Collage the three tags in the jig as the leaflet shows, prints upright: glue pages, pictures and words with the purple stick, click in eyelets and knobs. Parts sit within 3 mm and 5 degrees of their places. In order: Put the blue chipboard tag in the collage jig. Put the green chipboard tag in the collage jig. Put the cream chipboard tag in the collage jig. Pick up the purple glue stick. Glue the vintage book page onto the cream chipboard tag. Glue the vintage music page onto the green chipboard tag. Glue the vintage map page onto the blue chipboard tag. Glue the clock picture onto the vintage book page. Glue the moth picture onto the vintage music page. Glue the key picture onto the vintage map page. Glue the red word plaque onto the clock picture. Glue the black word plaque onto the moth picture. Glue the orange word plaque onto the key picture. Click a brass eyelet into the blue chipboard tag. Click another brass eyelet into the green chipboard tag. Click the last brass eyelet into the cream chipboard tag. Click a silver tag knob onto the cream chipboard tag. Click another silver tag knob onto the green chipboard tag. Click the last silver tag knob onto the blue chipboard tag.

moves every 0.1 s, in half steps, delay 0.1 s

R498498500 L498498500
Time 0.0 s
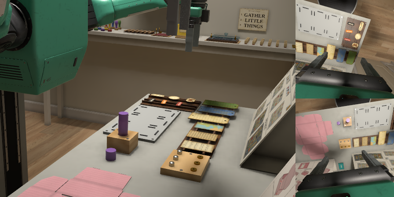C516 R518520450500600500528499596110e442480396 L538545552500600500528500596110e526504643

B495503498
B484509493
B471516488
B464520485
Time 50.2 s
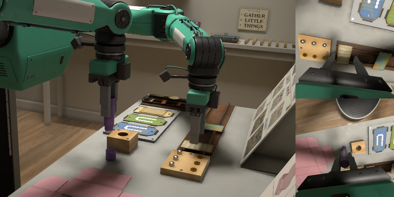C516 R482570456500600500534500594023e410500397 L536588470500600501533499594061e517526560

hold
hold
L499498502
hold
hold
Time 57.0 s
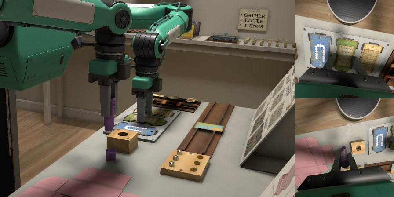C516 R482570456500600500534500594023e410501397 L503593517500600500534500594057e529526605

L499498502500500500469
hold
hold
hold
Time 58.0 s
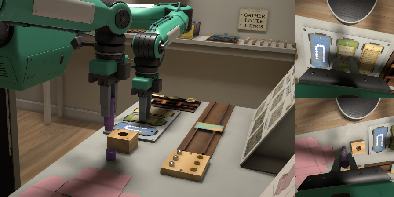C516 R482570456500600500534500594023e410501397 L503594517500600500534500594026e529526604

hold
hold
L501488502
L506474500500500500535
L525468494
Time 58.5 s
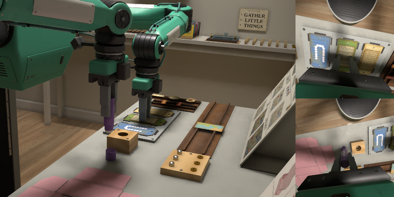C516 R482570456500600500534500594023e410501397 L503593517500600500534500594026e529525605

L549474489
L571486485
L585496483e499498498
Re504500501 L590500479e499500490
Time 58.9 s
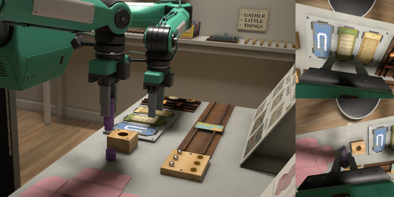C516 R482570456500600500534500594023e410502397 L515588514500600500534500594061e529524605

L592498478e499502484
L592496479
L588500480
L578498483
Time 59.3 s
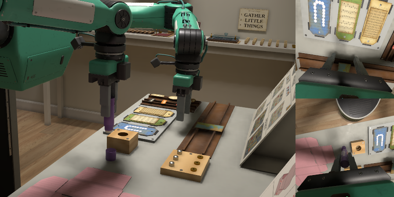C516 R482570456500600500534500594023e410501397 L536588509499600500534500594061e529524600

L563500487
L545498490
L529498493
L516498499
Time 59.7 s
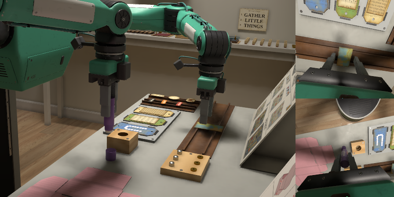C516 R482570456500600500534500594023e410501397 L548589506500600500534500594061e528526596

hold
L499498502
hold
hold
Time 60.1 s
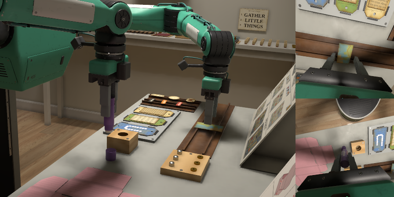C516 R482570456500600500534500594023e410501397 L550589506500600500534500594061e528526596

hold
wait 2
L498510501e499502496
L496522501e500508492
L496526501
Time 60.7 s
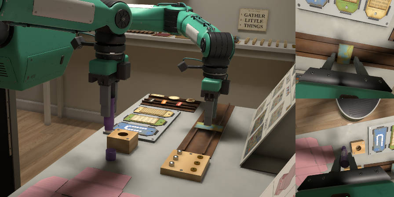C516 R482570456500600500534500594023e410501397 L549591505500600500534500594061e528526596

L498522501
L499510502
hold
L499498502
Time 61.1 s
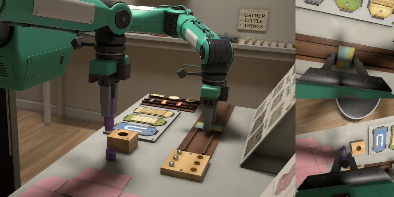C516 R482570456500600500534500594023e410501397 L549594505500600500534500594061e528528595

L499498502498500501480
hold
L499498502500500500500
hold
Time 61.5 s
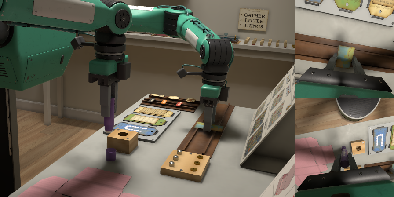C516 R482570456500600500534500594023e410501397 L549594505500600500534500594049e528528596

hold
hold
L496484501
L488470502
L464468498
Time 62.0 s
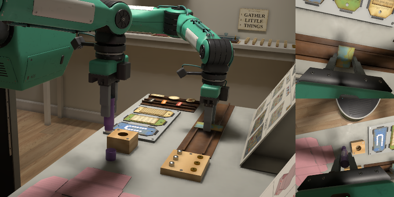C516 R482570456500600500534500594023e410501397 L549592505500600500534500594049e528527596

L436478494
L414488491e499488496
L400494488e498488486
L394498488
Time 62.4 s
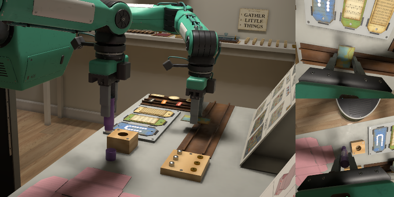C516 R482570456500600500534500594023e410501397 L534588503500600500534500594049e528524595

L394498488
L396498488
L398500489
L407504490e494500466
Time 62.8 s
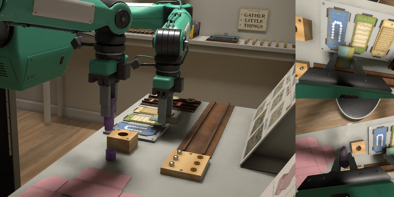C516 R482570456500600500534500594023e410501397 L514588500500600500534500594049e528524592

Re504500501 L422508492e493500469
L446514495
L468516499
L485506500
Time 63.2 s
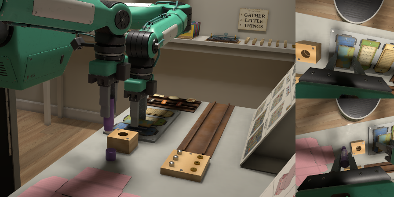C516 R481570456500600500534500594023e410501397 L497591498500600500534500594049e526524585

hold
hold
hold
L500504500
L500508500
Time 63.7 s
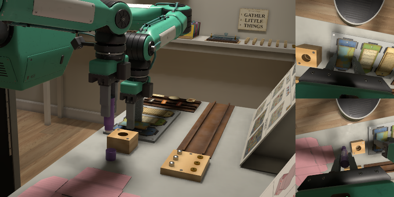C516 R482570456500600500534500594023e410501397 L496592497500600500534500594049e526525584

L499508502
L499506502
hold
L501502502
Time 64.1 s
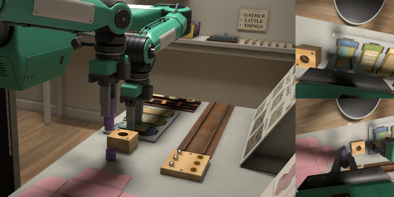C516 R482570456500600500534500594023e410501397 L496594497500600500534500594049e526526584

hold
L499498502500500500510
L499498502500500500508
hold
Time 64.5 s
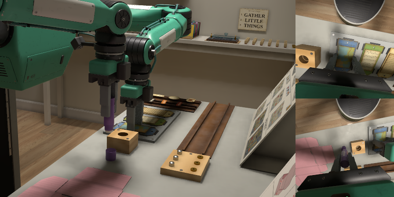C516 R482570456500600500534500594023e410501397 L496594497500600500534500594059e526527584

hold
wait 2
L499494502
L499490502
L499490502
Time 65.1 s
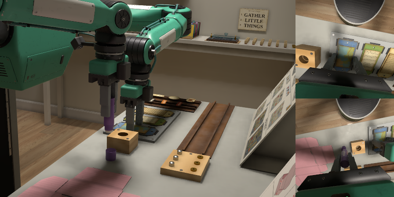C516 R482570456500600500534500594023e410501397 L496594497500600500534500594057e526526584

hold
hold
L501498502500500500469
hold
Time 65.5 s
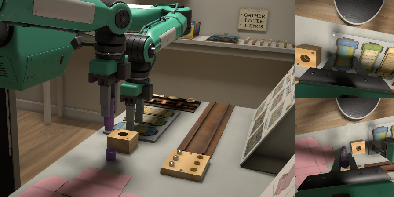C516 R482570456500600500534500594023e410501397 L496593497500600500534500594055e526526584

hold
hold
L499500502
hold
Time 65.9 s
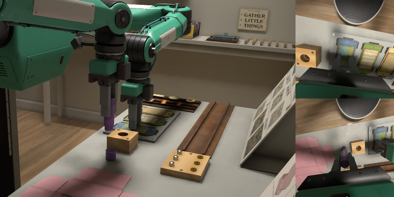C516 R482570456500600500534500594023e410501397 L496593497500600500534500594026e526526584

L499502502
L498506501
L498508501
L499506502
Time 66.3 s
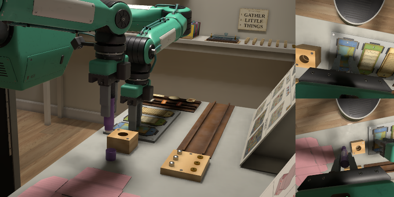C516 R482570456500600500534500594023e410501397 L496594497500600500534500594026e526527584

hold
hold
R505498515 L499486504
R512498532 L501472510500502500526
R520498552 L512468532
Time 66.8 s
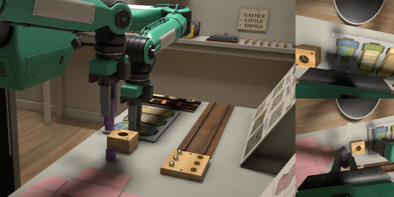C516 R482570458500600500534500594023e414500398 L496592497500600500534500594026e526525585

R525500568 L523476556
R533500582e583476540 L531486576500502500500e514488579
R538500591e590474550 L535496590e511490593
R539500595e592482556 L539498593500502500500e507496598
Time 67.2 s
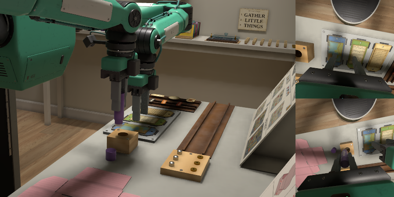C516 R489570473500600500534500594023e431495407 L501588510500600500535500594052e529523601

R540500597e591488560 L539498593500502500500e502500602
R537500595e587490566 L539498593500502500500e497500601
R539502595e584494569 L539498595500504500500e491500601
R539500595e578496572 L539498593e484502599
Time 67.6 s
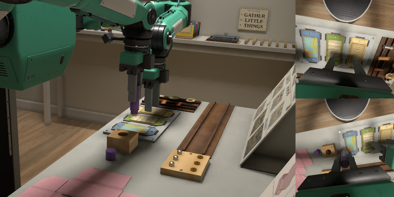C516 R498571495500600500534500594023e450492421 L510588531500600499537501593052e528522624

R539500595 L539500593e479502596
R539502595 L537500593502502499500
R539502595499500498500 L538498591
R539502595 L538498591500502500500
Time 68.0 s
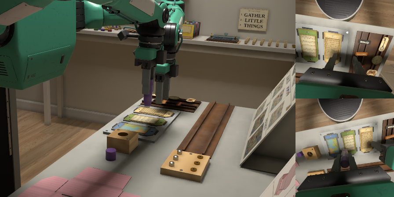C516 R506572516499600500534500594023e465492439 L519589551500600500539500592052e522523646

R537506589 L537498587500502500500
R531524574e543518573 L532498578502502499500
R523542554 L525498563502502499500e469496551
R513546529 L518498545
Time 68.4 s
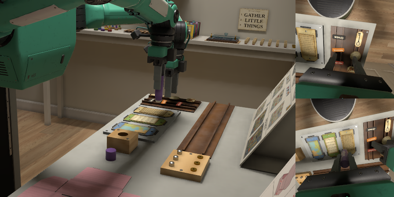C516 R514576534500600499534501594023e475496455 L526589570500600499540501592052e513523662

R504538513 L513498529
R499524504 L505498515
R497512497
R493504483
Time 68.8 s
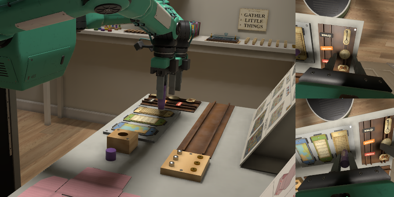C516 R515583538500600500534500594023e477499457 L529589576500600500540501592052e511523666

R486504473
R476504482
R471504500
R481504520
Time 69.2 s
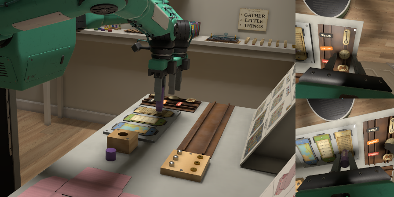C516 R513583534501600500534500594023e475499453 L529589576500600500540500592052e511523666

R498504528
R512504517
R517504501 L499498498
R510504493
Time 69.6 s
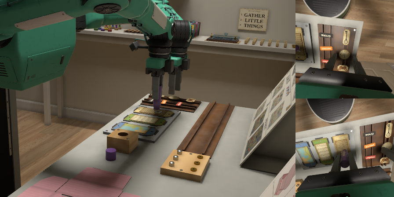C516 R513583539500600500534500594023e477500457 L529589576500600500540500592052e511523666

hold
hold
hold
hold
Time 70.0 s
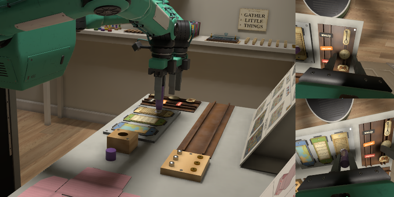C516 R514583538500600500534500594023e477500456 L529589576500600500540500592052e511523666

hold
L498498494
hold
hold
hold
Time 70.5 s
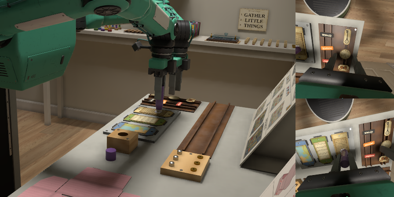C516 R514583538500600501534500594023e477500456 L529589575500600500540500592052e512523665

R496490493 L498512499500498500500
R490480486 L497524497500494500500
R476480470e483482472 L497524497500492500500
R463488453e473482454 L495518497500494500500
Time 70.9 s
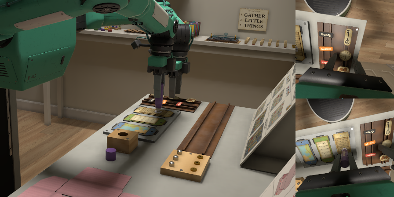C516 R513581536500600500534500594023e476498455 L529592575500600500538500593052e512525665

R457496442e471492444 L497510497
R457502440e468496443 L498502499499498498480
R465508452
R476512470 L498498501500500500500
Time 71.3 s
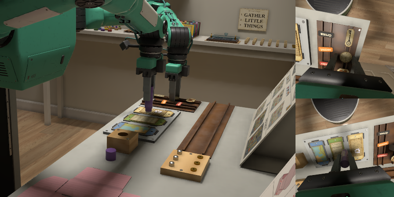C516 R504581523501600500534500594023e468495442 L529594574500600500535500594039e512526665

R487512485
R494510494
R494506487
R489502478 L498498499500500500490
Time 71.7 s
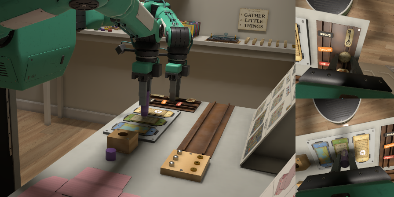C516 R502583521500600500534500594023e467496440 L529594575500600499535501594039e512526665

R487502472
R486502475
R481502487
R478502503
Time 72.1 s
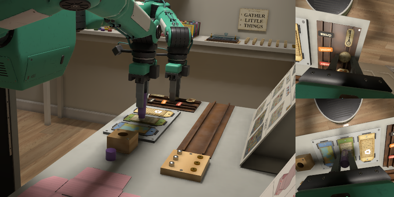C516 R499583516501600500534500594023e464496435 L529594574500600499535501594039e512526665

R486502515
R499502523
R506502527
R508502525e516500524
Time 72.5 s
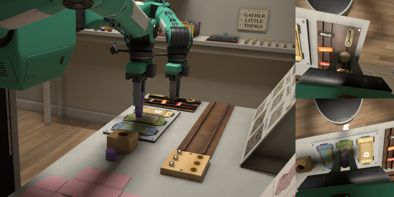C516 R498583520500600499534501594023e465496437 L529594575500600499535501594039e512526665

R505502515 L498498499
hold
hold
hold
